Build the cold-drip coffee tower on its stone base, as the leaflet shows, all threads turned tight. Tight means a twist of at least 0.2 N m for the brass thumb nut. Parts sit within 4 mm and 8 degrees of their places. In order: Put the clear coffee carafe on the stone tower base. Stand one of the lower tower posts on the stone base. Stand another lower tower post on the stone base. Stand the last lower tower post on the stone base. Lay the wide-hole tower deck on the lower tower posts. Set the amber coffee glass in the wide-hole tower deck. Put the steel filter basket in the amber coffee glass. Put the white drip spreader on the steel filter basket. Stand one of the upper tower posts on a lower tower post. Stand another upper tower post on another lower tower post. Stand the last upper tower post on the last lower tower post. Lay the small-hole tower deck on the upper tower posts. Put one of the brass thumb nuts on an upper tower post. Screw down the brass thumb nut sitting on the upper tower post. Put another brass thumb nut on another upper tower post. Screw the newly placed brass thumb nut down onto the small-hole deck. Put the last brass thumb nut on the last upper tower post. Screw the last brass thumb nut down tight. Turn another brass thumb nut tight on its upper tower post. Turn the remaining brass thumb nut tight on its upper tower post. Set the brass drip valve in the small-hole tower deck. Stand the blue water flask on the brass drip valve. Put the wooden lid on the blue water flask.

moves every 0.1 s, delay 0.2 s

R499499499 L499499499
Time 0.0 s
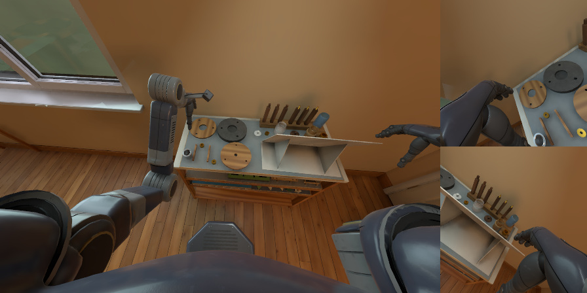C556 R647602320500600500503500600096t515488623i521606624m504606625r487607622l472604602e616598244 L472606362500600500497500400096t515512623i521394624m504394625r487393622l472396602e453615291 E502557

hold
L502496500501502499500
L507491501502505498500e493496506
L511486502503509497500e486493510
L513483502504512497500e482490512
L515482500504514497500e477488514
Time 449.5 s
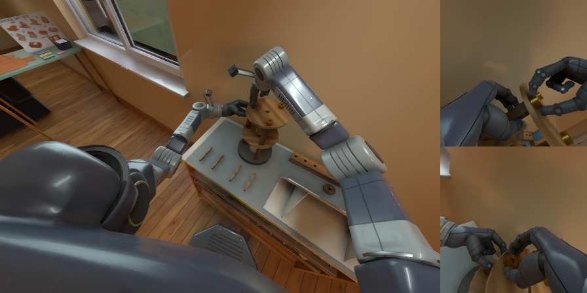C555 R537597378500600500520500598024t514527624i524564625m507568626r490543556l478542551e578571293 L536611379582500443443500418014t515468624i524439625m506439625r490457556l478458551e454610313 E523555

Rt501497500i499506500m499502500r500498504l500498504
Rt500498500r500498506l501499506 Lt502483494i498510496m500509496
R500498499t500499500r500499505l500499504 Lt500495499i500503499m500503499
Rl501499504 Lt500501500i500499500m500499500
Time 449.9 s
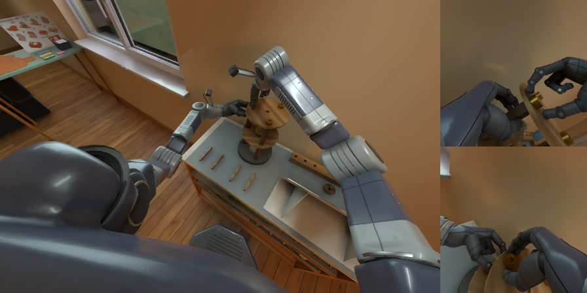C555 R537597378500600500520500598036t515522624i524573626m506573626r490541561l478540555e578571294 L536611379582500443443500418015t515469624i524439625m506439625r490457556l478458551e454610314 E523555

R500499498l500500502 Lt500502500i500498500m500498500
Rr500500501 Lt500503500i500497500m500497500
Lt500504500i500495500m500495500
Lt500512500i500487500m500487500r500503503l500500503
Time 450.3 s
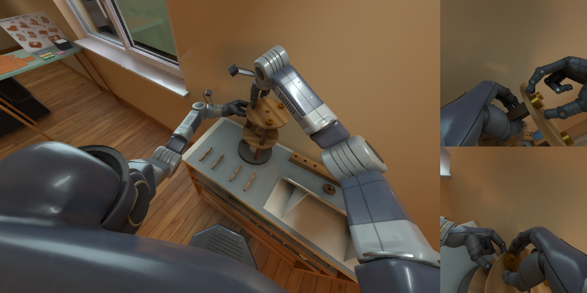C555 R537596378500600500520500598037t515521624i524573626m506572626r490541566l478539559e578571293 L536612379582500443443500418021t515472624i524436625m506436626r490457556l478458551e454610313 E523555

Lt500510500r500502506l501502505
Lr500501505l500502503
Lr500500503l501502505
Lr500500502
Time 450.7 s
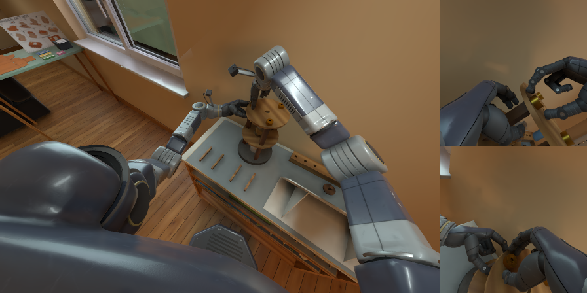C555 R537596378500600500520500598037t515521624i524573626m506572626r490540566l478539559e578571293 L536612379582500443443500418042t514482624i524424625m506424626r490459561l479460555e454610313 E523555

Lr500500502l501501504
Lr500500502l500500502
L500499499r500500502
R501496499 L498499500r500500502
R500487499 L492499504r500500502
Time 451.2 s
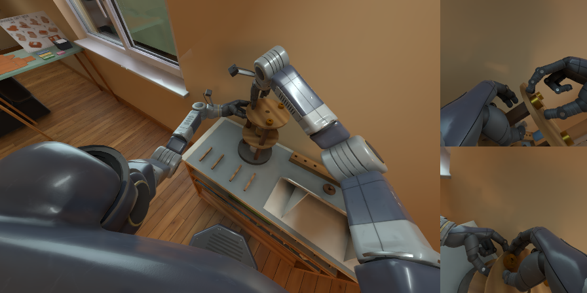C555 R537596378500600500520500598037t515521624i524573626m506572626r490540566l478539559e578571293 L536612379582500443443500418044t514483624i524424625m506424626r490459564l479461559e454610313 E523555

R500479498 L484499509
R500478498 L477499514
R500483498 L475498517
R500491499 L477499515
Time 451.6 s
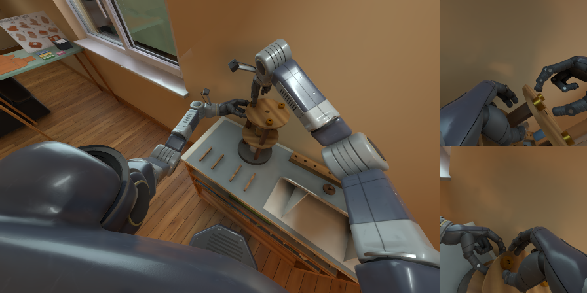C555 R537590378500600500520500598037t515521624i524573626m506572626r490540566l478539559e577567295 L531612383582500443443500418044t514483624i524424625m506424626r490459566l479461559e453607316 E523555

L483499510
R501499498 L492499504
hold
hold
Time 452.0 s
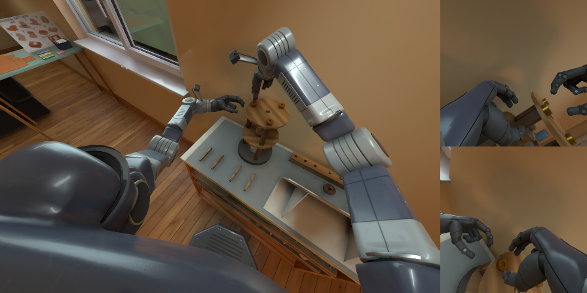C555 R537587378500600500520500598037t515521624i524573626m506572626r490540566l478539559e577566295 L522612389582500443443500418044t514483624i524424625m506424626r490459566l479461559e452602321 E523555

hold
L500499498
hold
L500498498
R501495498e501494500 L501494498e500493503
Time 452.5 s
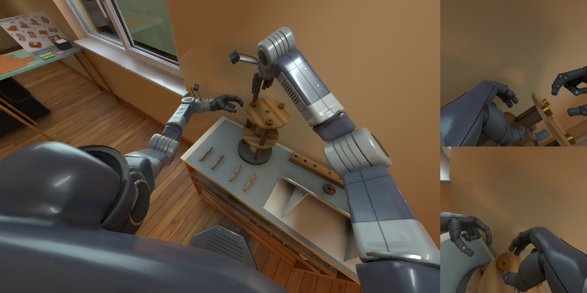C555 R537587378500600500520500598037t515521624i524573626m506572626r490540566l478539559e577566295 L522612389582500443443500418044t514483624i524424625m506424626r490459566l479461559e452602321 E523555

R501488498e501487500 L501488498e500485503
R501481498e500482500 L500480498e501479502
R500475498e499478501 L500475497e501478501
R500473498e498476501 L500473497e501478501
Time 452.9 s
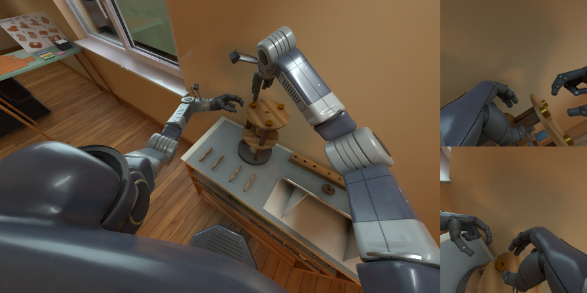C555 R537587378500600500520501598037t515521624i524573626m506572626r490540566l478539559e577564295 L522611389582500443443500418044t514483624i524424625m506424626r490459566l479461559e451601321 E523555

R501476498e499478501 L500476498e501477502
R501479498e499480500 L500478498e502477502
R501479499e499479500 L501478498e502477502
R501479499e500479500 L501479498e502477503
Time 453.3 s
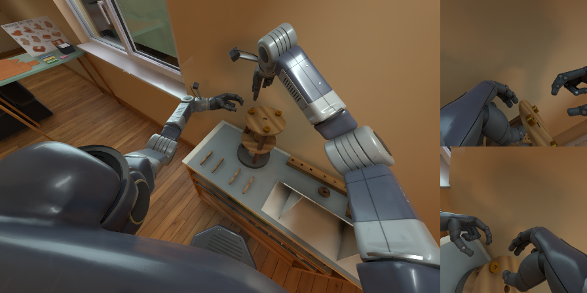C555 R537585378500600500520500598037t515521624i524573626m506572626r490540566l478539559e577563295 L522610389582500443443500418044t514483624i524424625m506424626r490459566l479461559e451601321 E523555

R501480498e500481500 L501480498e502478503
R500480498e499481500 L501479498e502478502
R500480498e499481500 L500479498e502478502
R501483498e500482500 L500483498e502478502
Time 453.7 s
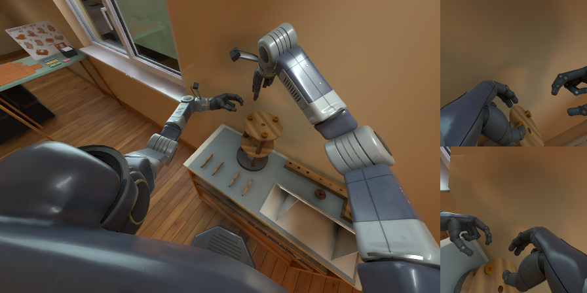C555 R537585378500600500520500598037t515521624i524573626m506572626r490540566l478539559e577563295 L522610389582500443443500418044t514483624i524424625m506424626r490459566l479461559e451601321 E523555

R501489498e501487499 L501489497e503479503
L501495497e503488503
hold
hold
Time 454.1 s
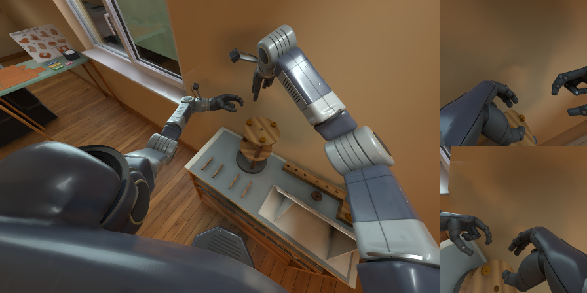C555 R537587378500600500520500598037t515521624i524573626m506572626r490540566l478539559e577566295 L522612389582500443443500418044t514483624i524424625m506424626r490459566l479461559e451602321 E523555

hold
hold
B499497502
B496487512
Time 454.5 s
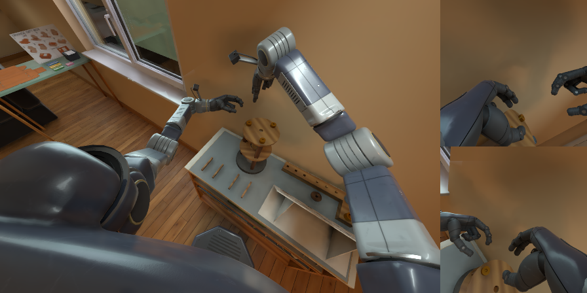C555 R537587378500600499520501598037t515521624i524573626m506572626r490540566l478539559e577565295 L522612389582500443443500418044t514483624i524424625m506424626r490459566l479461559e451602321 E523555

B492473526
B488460539
B486452545
B486451545
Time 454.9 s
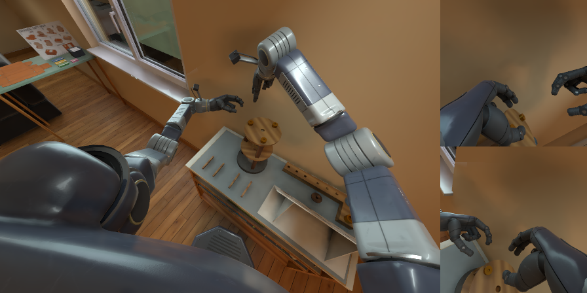C555 R538587377500600499520501598037t515521624i524573626m506572626r490540566l478539559e581566292 L523612388582499443443500418044t514483624i524424625m506424626r490459566l479461559e454602316 E523555

B487458539
B491471528
B496487513
hold
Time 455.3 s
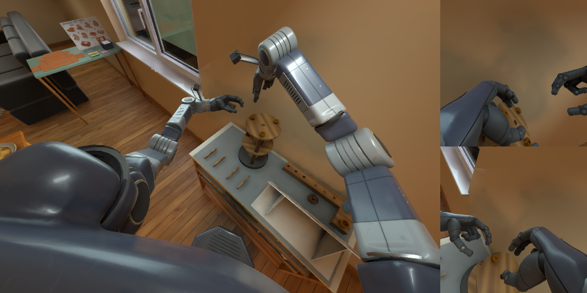C554 R537586379499600500520500598037t515521624i524573626m506572626r490540566l478539559e575566297 L521611390582500443443500418044t514483624i524424625m506424626r490459566l479461559e450602323 E523555

hold
hold
R502497494501500500500
hold
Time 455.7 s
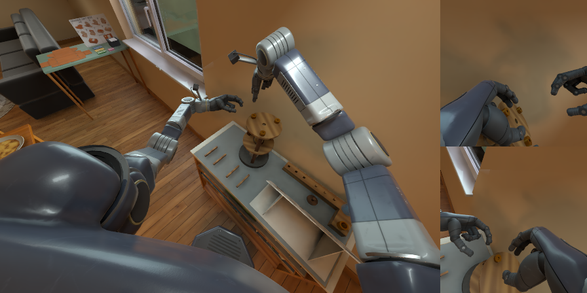C555 R537587378500600499520501598037t515521624i524573626m506572626r490540566l478539559e577565294 L522612389582499443443500418044t514483624i524424625m506424626r490459566l479461559e452602320 E523555

hold
hold
R498501501
hold
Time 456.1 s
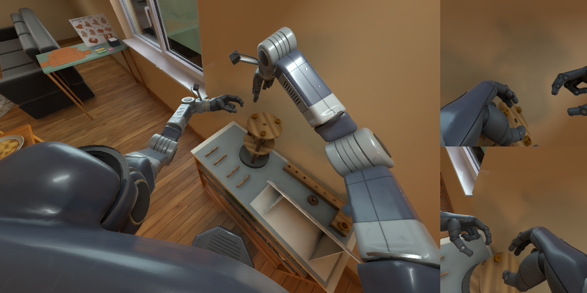C555 R537587378500600500520500598037t515521624i524573626m506572626r490540566l478539559e577566295 L522611389582500443443500418044t514483624i524424625m506424626r490459566l479461559e451602322 E523555

R500500498t500497500i500502500m500503500
R508503491500499500500t500493500i500506500m500507500
R517508483500497500500i500506500
R525516475500495500500
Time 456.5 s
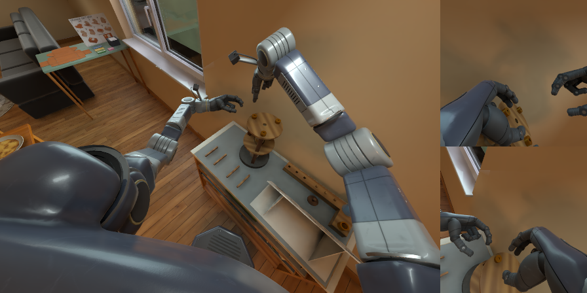C555 R538588377500600500519500598042t515518624i524575626m506575626r490540566l478539559e579567293 L522612389582500443443500418044t514483624i524424625m506424626r490459566l479461559e452602321 E523555

R531524470500494500500
R534528467500493500500e536532469
R534527466500493501500e534530465 L500499498
R533527467500493500500e529528463
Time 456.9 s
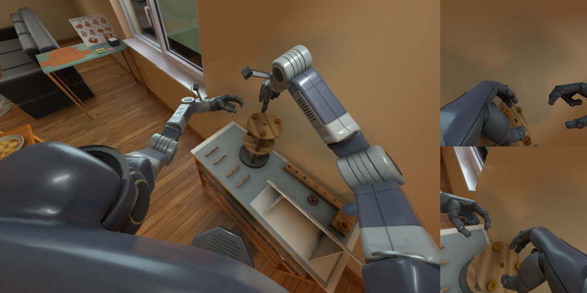C555 R550598365500600500510499599050t514514624i524579625m506579626r490540566l478539559e593579283 L522612389582500443443500418044t514483624i524424625m506424626r490459566l479461559e451602321 E523555

R533528467499493500500e525527460
R534528466499493500500
R534527467500493500500
R534527467500493500500
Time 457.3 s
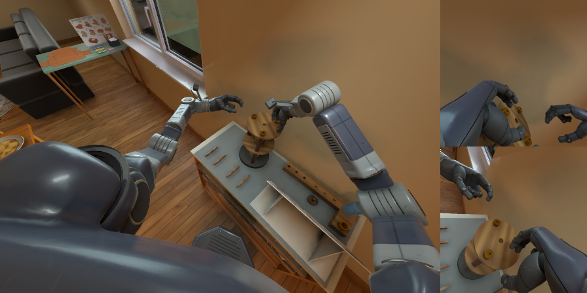C555 R563609353500600500501500600050t514514624i524579625m506579626r490540566l478539559e605592265 L522612389582500443443500418044t514483624i524424625m506424626r490459566l479461559e451602321 E523555

R533528467499493500500
R533528467499493500500e505519455
R533528467500493500500e502517455
R534528467500493500500e496516457
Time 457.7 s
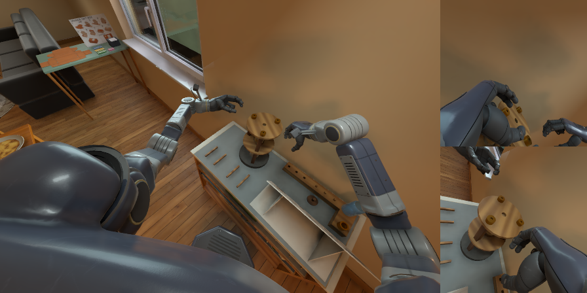C555 R578621339500600500490500599050t514514624i524579625m506579626r490540566l478539559e608603244 L522612389582500443443500418044t514483624i524424625m506424626r490459566l479461559e451602321 E523555

R534527467500493500500e493514460
R534527467499493500500e491511464
R533528467499493499500e490509468
R533528468500493499500e490507471
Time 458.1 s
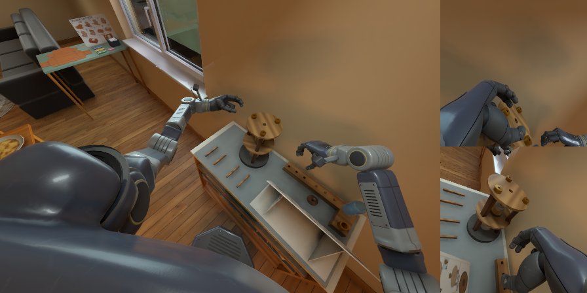C555 R594634325499600501479499598050t514514624i524579625m506579626r490540566l478539559e605610225 L522612389582500443443500418044t514483624i524424625m506424626r490459566l479461559e451602322 E523555

R533528467500493500500
R533527467500493500500
R533527467499493500500
R533528467499493499500
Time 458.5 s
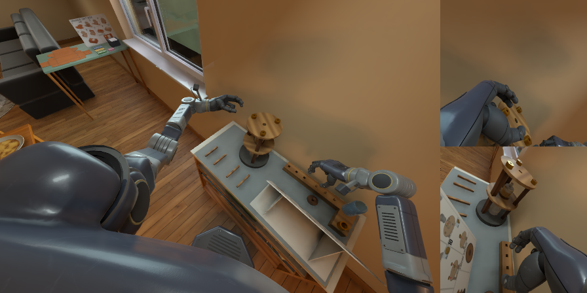C555 R609647311500600501469499595050t514514624i524579625m506579626r490540566l478539559e600613213 L522612389582500443443500418044t514483624i524424625m506424626r490459566l479461559e451602322 E523555

R534528467500493499500
R534527468500492500500e505494492
R534527468500492500500e509492495
R533527467500493499500e509493498
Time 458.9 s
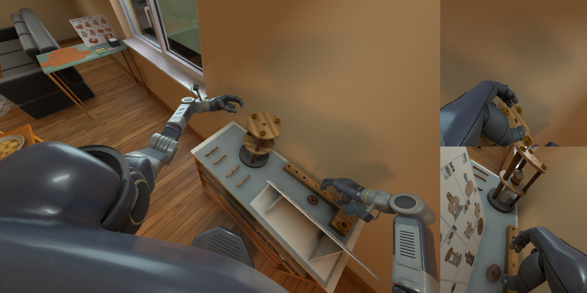C555 R624659297500600500459500591050t514514624i524579625m506579626r490540566l478539559e599613208 L522612389582500443443500418044t514483624i524424625m506424626r490459566l479461559e451602322 E523555

R533527467500493499500
R531526469500493500500
R528524472500494500500
R519521480500496499500
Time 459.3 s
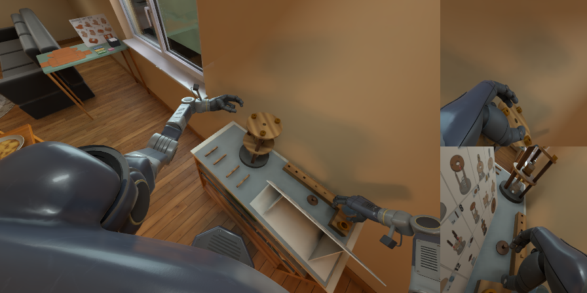C555 R639672283500600500449499586050t514514624i524579625m506579626r490540566l478539559e604609208 L522612389582500443443500418044t514483624i524424625m506424626r490459566l479461559e451602322 E523555

R510518490499498499500
R503511496499499499500
R500503498
hold
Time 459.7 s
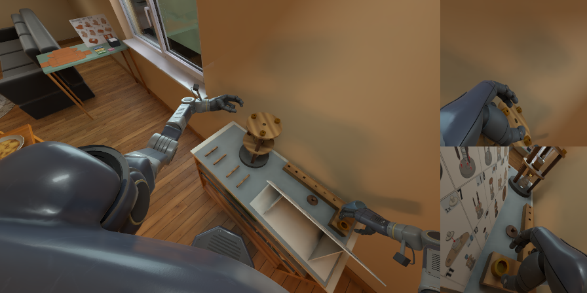C555 R646681276499600500445500583050t514514624i524579625m506579626r490540566l478539559e606608212 L522612389582500443443500418044t514483624i524424625m506424626r490459566l479461559e451602322 E523555

hold
hold
hold
R499499500
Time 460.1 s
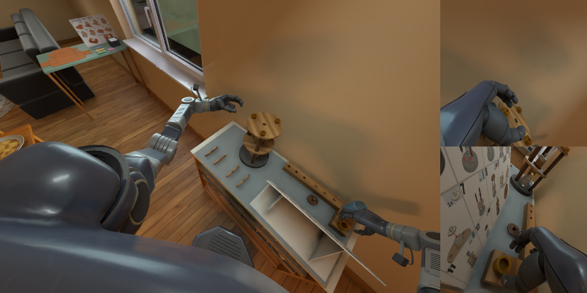C555 R647681275500600500445500583050t514514624i524579625m506579626r490540566l478539559e606608212 L522612389582500443443500418044t514483624i524424625m506424626r490459566l479461559e451602322 E523555

R498499500
R498499500
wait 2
R500509499
R500518498
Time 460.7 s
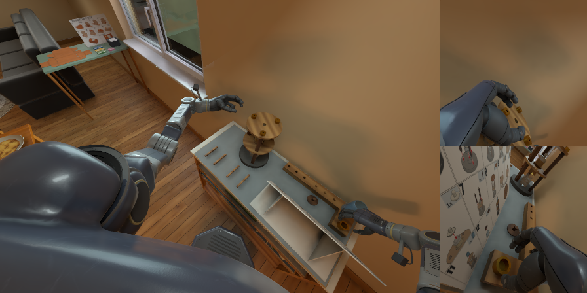C555 R646681276500600500445500583050t514514624i524579625m506579626r490540566l478539559e606608212 L522612389582500443443500418044t514483624i524424625m506424626r490459566l479461559e451602322 E523555

R499519499
R500516500
R499509499
hold
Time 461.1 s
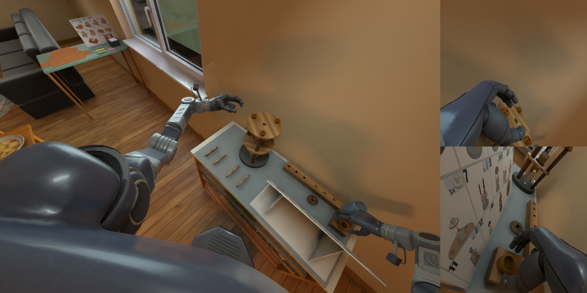C555 R647688275500600500445500583050t514514624i524579625m506579626r490540566l478539559e606608216 L522612389582500443443500418044t514483624i524424625m506424626r490459566l479461559e451602322 E523555

hold
hold
Rt501505500i500496500m500495500
Rt501506500i500495500
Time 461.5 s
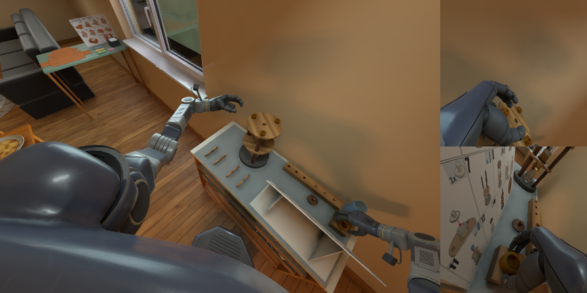C555 R647690275500600500445500583050t514514624i524579625m506579626r490540566l478539559e606609216 L522612389582500443443500418044t514483624i524424625m506424626r490459566l479461559e451602322 E523555

Ri500495500m500494500
Rt500504500i500495500m500494500
Rt500504500i500495500m500494500
Ri500495500m500494500
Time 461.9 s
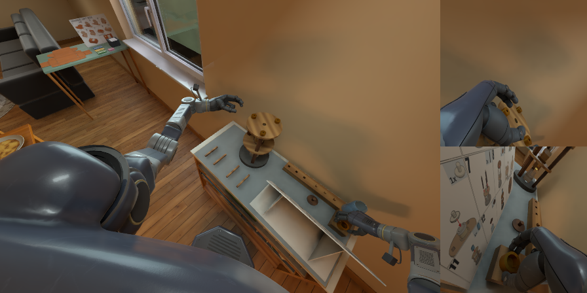C555 R647690275500600500445500583039t515519624i524574626m506574626r490540566l478539559e606608216 L522612389582500443443500418044t514483624i524424625m506424626r490459566l479461559e451602322 E523555

Rt500504500i500494500m500494500
Rt500499500i500494500m500500499
Ri500494500
Rt500506499i500498499m500496498
